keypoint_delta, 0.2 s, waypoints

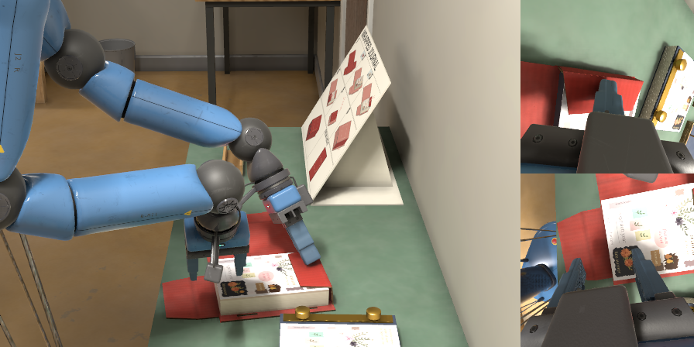R -77 714 1180, -6 88 47, 99 -2 16, 63. L 80 738 1257, 46 81 -36, 15 -47 -87, 0. Base. Camera 792, 0 42 91, 100 1 0

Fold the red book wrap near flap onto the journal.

R456511494508505498507500498 L497506499498502500498502500 B500500500
